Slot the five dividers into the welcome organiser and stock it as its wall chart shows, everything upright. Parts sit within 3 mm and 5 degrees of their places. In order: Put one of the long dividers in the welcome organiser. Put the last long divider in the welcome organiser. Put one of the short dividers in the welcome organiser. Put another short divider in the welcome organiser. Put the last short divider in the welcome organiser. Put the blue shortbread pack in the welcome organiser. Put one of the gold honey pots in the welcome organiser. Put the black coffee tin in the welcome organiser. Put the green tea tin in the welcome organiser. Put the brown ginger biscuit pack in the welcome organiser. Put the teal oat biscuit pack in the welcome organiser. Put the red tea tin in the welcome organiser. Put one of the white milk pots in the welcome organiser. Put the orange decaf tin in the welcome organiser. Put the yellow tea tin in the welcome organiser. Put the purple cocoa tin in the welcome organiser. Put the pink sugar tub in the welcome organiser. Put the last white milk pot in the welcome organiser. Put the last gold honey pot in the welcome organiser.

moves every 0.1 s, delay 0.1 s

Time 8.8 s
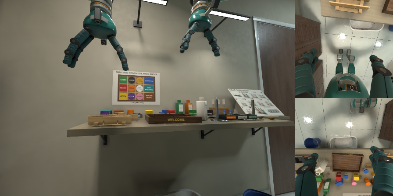C495 R552446340500600500403500477126t500425646i512574647m488574647e597423292 L466468318500600500597500524126t500575645i512426647m488426647e410426271 E486495

hold
R500497500 L500497500
R500491499e500491498 L500491499e499502505
R500483498501500500500e500483496 L501483499501500500500e498499507
R500476498e499478496 L500477499e500493506
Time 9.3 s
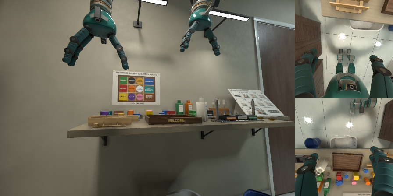C495 R552442339500600500403500477126t500425646i512574647m488574647e597420291 L466465318501600501597499524126t500575645i512426647m488426647e409426272 E486495

R501472499e497477498 L500472499e503489504
R501472499501500500500e497476498 L500472499501500500500e504484501
R500476499e499478497 L501476499e503483499
R500477499e499477496 L500477499e504482499
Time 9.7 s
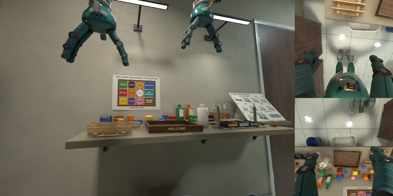C495 R553440342500600502403500477126t500425646i512574647m488574647e596419293 L466463322500600502597499523126t500575645i512426647m488426647e410430277 E486495

R500476499e499477497 L500477499e504480497
R500476499e498476496 L500476500e505479496
R500477499500500500500e498477496 L500477500e506479494
R500478500e497478496 L500478500500500501500e506479493
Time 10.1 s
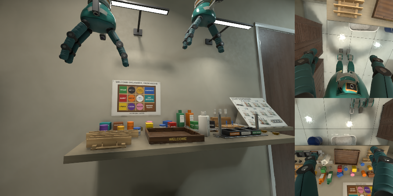C495 R553442333500600502402500478126t500425646i512574647m488574647e594421283 L466465313500600502597499523126t500575645i512426647m488426647e412433268 E486495

R500481501e496479496 L500481500e508481493
R499487503e495480495 L500487502e508484492
R499496505499500500500e495487497 L499497503499500499500e506493495
R499504505498500500500 L499504504498500499500e503502500
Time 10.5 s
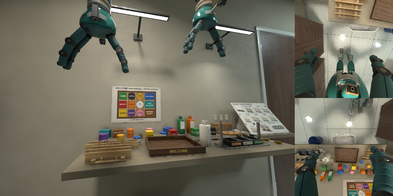C495 R556449333499600501403500478126t500425646i512574647m488574647e596426280 L469471313500600502597500522126t500575645i512426647m488426647e419440263 E486495

R499506504 L499506503e501505503
hold
hold
hold
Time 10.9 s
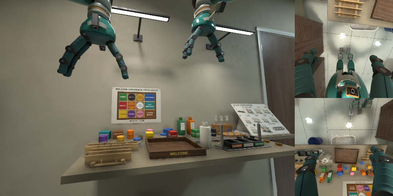C495 R554453336499600500403499477126t500425646i512574647m488574647e594429282 L468475315501600500597499523126t500575645i512426647m488426647e418443265 E486495

E500525
hold
hold
hold
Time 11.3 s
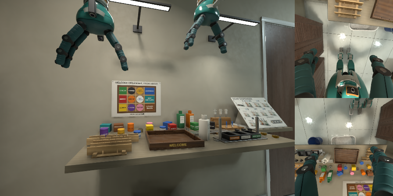C499 R556452333500600500402499478126t500425646i512574647m488574647e595428280 L469475313500600500597500523126t500575645i512426647m488426647e419442263 E486500

hold
hold
E504501
E522504
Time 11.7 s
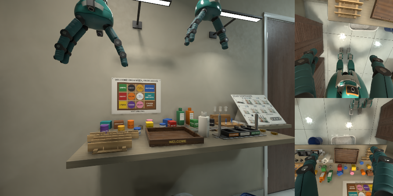C500 R556451333499600500402499478126t500425646i512574647m488574647e595427280 L469474313500600500597500523126t500575645i512426647m488426647e419442263 E487500

E552508
E587513
E616517
E633520
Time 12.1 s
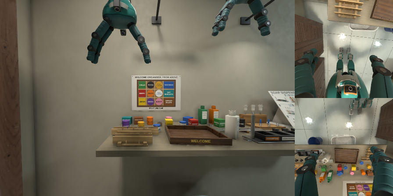C501 R570450325499600500400499495126t500425646i512574647m488574647e600427266 L481473319500600500600500506126t500575645i512426647m488426647e423441279 E500502

E635520
E622518
E594514
E558509
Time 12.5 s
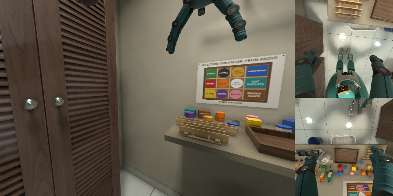C507 R612448268499600500413499549126t500425646i512574647m488574647e606424202 L534470310501600500588500452126t500575645i512426647m488426647e463438307 E534507

hold
hold
hold
hold
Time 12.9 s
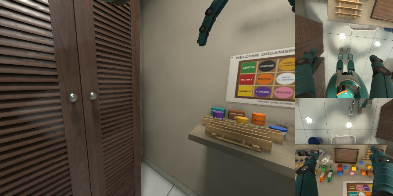C508 R618447249499600500423499564126t500425646i512574647m488574647e600423185 L550469306501600500577500436126t500575645i512426647m488426647e480438316 E540508

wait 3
B501498499
B503495498
B505490497
B507486496
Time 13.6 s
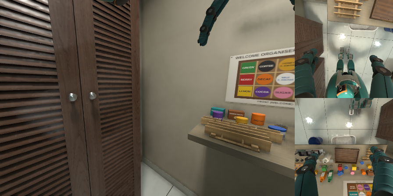C508 R620447248500600500424500565126t500425646i512574647m488574647e601423184 L551469305501600500576499436126t500575645i512426647m488426647e482438315 E540508

B509482494
B511479493
B512476492
B513473491
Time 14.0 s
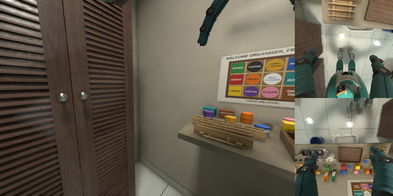C508 R622447246500600500424500566126t500425646i512574647m488574647e602424183 L554470304501600500576499435126t500575645i512426647m488426647e485438315 E540508

B515470490
B516467489
B517465488
B518464488
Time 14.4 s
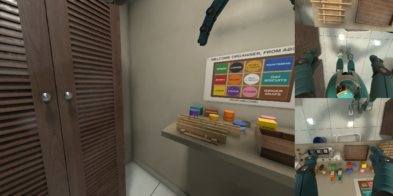C508 R621444245500600500424500565126t500425646i512574647m488574647e600421182 L553467302501600500576499435126t500575645i512426647m488426647e481435313 E540508

B519463488
B520461487
B520461487
B519461487
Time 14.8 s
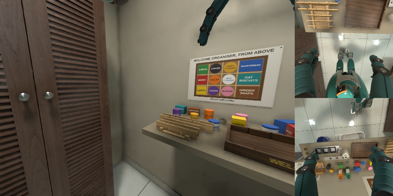C508 R619446243500600500426499567126t500425646i512574647m488574647e598423180 L553469302501600500574500433126t500575645i512426647m488426647e484437315 E540508

B519461487
B519462487
B518463488
B517464488
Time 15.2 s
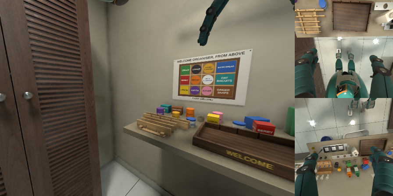C508 R617448246500600500425499567126t500425646i512574647m488574647e595425184 L550471305501600500575500434126t500575645i512426647m488426647e478439318 E540508

B517467489
B516469490
B514472491
B512475491
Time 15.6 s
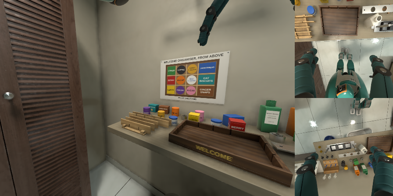C508 R621450243499600500425499566126t500425646i512574647m488574647e601426180 L554473302500600500575500434126t500575645i512426647m488426647e484441313 E540508

B511478492
B510481494
B508485495
B505489496
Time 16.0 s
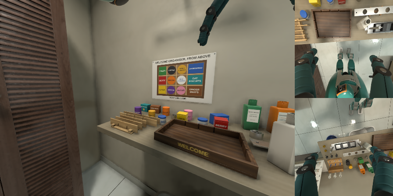C508 R620450249499600500424499565126t500425646i512574647m488574647e600426186 L551472306500600500577500436126t500575645i512426647m488426647e481441316 E540508

B503493498
hold
hold
hold
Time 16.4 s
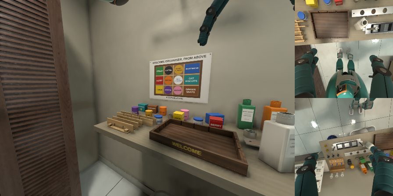C508 R615451253499600500424499565126t500425646i512574647m488574647e596427189 L547473309500600500577500436126t500575645i512426647m488426647e477442320 E540508

hold
hold
L497503504500498500500t500497500i500503500m500503500e494497502
L492508510500494500500t500488500i500512500m500512500e487494504
